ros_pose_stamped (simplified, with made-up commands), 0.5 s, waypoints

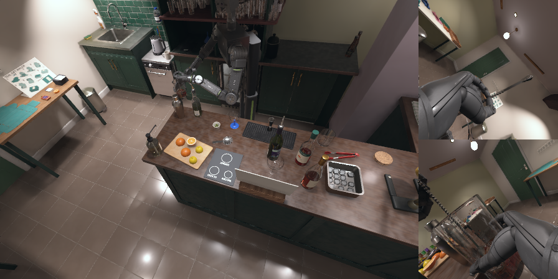R 522 -16 110, 10 98 -18, 100 -9 3, 81, tips 12 -9 103, 17 91 103, 2 90 106, -12 89 103, -23 88 85. L 525 2 280, 43 -87 23, -90 -44 4, 0, tips 15 -34 90, 16 -46 91, 5 -38 54, -9 -36 47, -18 -35 43. Base. Camera 537 1416 1141, -8 -61 -79, -96 26 -10
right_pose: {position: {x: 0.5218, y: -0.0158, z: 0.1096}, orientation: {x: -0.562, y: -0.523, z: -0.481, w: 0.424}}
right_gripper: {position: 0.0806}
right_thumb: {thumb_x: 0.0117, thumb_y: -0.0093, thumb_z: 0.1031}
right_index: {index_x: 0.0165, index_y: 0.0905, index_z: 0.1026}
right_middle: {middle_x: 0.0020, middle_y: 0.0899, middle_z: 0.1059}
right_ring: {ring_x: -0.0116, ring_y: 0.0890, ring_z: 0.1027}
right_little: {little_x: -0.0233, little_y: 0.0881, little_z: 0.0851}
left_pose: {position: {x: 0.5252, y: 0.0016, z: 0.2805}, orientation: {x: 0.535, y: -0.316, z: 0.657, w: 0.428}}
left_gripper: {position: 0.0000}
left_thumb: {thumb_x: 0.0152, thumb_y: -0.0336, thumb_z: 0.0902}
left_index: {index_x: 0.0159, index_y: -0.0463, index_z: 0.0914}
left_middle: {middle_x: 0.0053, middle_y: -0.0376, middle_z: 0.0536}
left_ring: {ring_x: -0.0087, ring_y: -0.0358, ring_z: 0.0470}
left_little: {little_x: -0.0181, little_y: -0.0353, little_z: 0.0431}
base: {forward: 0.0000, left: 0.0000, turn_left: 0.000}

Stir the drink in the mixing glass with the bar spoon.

right_pose: {position: {x: 0.5214, y: -0.0168, z: 0.1107}, orientation: {x: -0.561, y: -0.523, z: -0.481, w: 0.424}}
right_gripper: {position: 0.0718}
right_thumb: {thumb_x: 0.0127, thumb_y: 0.0265, thumb_z: 0.1028}
right_index: {index_x: 0.0167, index_y: 0.0636, index_z: 0.1066}
right_middle: {middle_x: 0.0040, middle_y: 0.0707, middle_z: 0.1071}
right_ring: {ring_x: -0.0103, ring_y: 0.0764, ring_z: 0.1049}
right_little: {little_x: -0.0231, little_y: 0.0881, little_z: 0.0850}
left_pose: {position: {x: 0.5374, y: -0.0424, z: 0.2809}, orientation: {x: 0.536, y: -0.315, z: 0.657, w: 0.427}}
left_gripper: {position: 0.0006}
left_thumb: {thumb_x: 0.0163, thumb_y: -0.0391, thumb_z: 0.0877}
left_index: {index_x: 0.0165, index_y: -0.0408, index_z: 0.0879}
left_middle: {middle_x: 0.0051, middle_y: -0.0373, middle_z: 0.0533}
left_ring: {ring_x: -0.0088, ring_y: -0.0359, ring_z: 0.0467}
left_little: {little_x: -0.0184, little_y: -0.0352, little_z: 0.0434}
